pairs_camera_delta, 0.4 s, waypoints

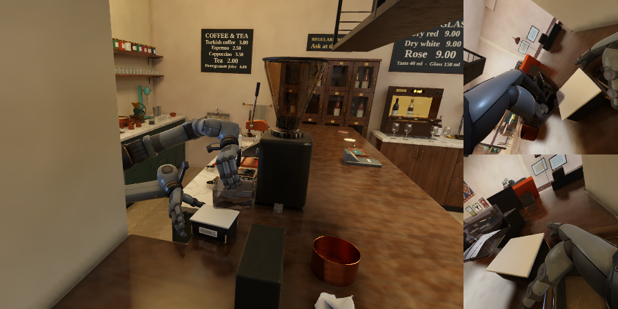R -106 206 859, 81 57 -12, -33 28 -90, 96, tips 15 -28 115, 33 141 99, 6 135 116, -12 33 68. L -4 96 851, 26 95 -15, 26 8 96, 0, tips 17 -36 123, 24 -52 124, 6 -52 124, -13 -52 121. Camera 477, 4 -96 -29

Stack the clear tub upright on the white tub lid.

R: position x=+0 y=+0 z=+0 thumb thumb_x=+0 thumb_y=-1 thumb_z=+0 index index_x=+0 index_y=+1 index_z=-1 middle middle_x=+0 middle_y=+0 middle_z=+0 ring ring_x=+0 ring_y=+0 ring_z=+1 | L: position x=-41 y=+3 z=+12 rotation rx=-0.3 ry=+12.0 rz=+4.7 thumb thumb_x=+1 thumb_y=-10 thumb_z=-3 index index_x=+0 index_y=+5 index_z=-2 middle middle_x=+0 middle_y=+2 middle_z=-1 ring ring_x=+0 ring_y=+2 ring_z=-1
